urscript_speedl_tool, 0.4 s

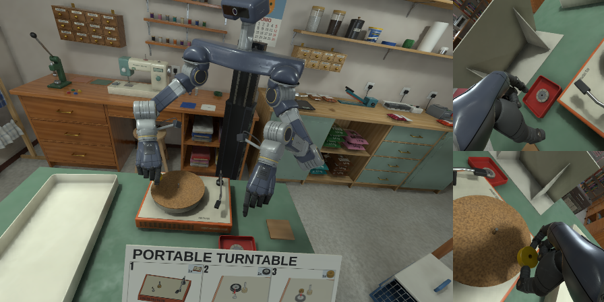R -178 515 532, -1 100 0, 35 0 -94, 18, tips 17 23 107, 17 69 108, 6 44 65, -9 41 57, -21 40 52. L 143 482 437, 0 100 0, 35 0 94, 51, tips 15 -2 125, 15 -92 126, 6 -44 74, -10 -40 66, -22 -39 59. Base. Camera 634, 8 56 82, 99 -14 0

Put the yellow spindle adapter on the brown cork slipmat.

speedl(in_tool([0.155, 0.061, 0.000, 0.00, 0.00, 0.00]), a=5) # right
rq_move(246) # right
set_thumb([0.000, 0.000, 0.000]) # right
set_index([0.000, 0.000, 0.000]) # right
set_middle([0.000, 0.003, -0.002]) # right
set_ring([0.000, 0.000, 0.000]) # right
set_little([0.000, 0.000, 0.000]) # right
speedl(in_tool([-0.001, 0.000, 0.000, 0.00, 0.00, 0.00]), a=5) # left
rq_move(120) # left
set_thumb([0.000, 0.000, 0.000]) # left
set_index([0.000, 0.000, 0.000]) # left
set_middle([0.000, 0.000, 0.000]) # left
set_ring([0.000, 0.000, 0.000]) # left
set_little([0.000, 0.000, 0.000]) # left
set_base([0.000, 0.000, 0.000])
